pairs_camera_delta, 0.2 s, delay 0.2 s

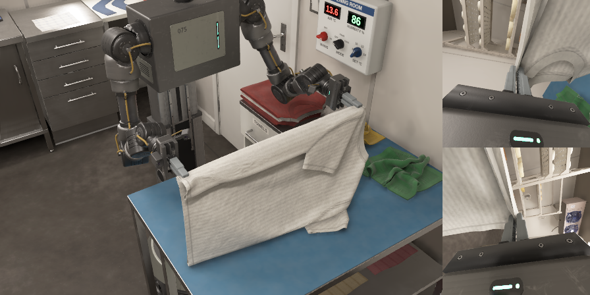R -100 76 1271, 53 55 -65, 1 -76 -65, 4. L 439 -132 1525, 52 55 -65, -1 76 65, 4. Base. Camera 1959, -4 -81 -58

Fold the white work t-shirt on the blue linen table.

R: position x=-22 y=+10 z=+54 rotation rx=-0.4 ry=+0.5 rz=+0.1 grip=-4 | L: position x=-21 y=+10 z=+53 rotation rx=-0.2 ry=+0.1 rz=-0.3 grip=-3 | base forward=+0 left=+0 turn_left=+0.0
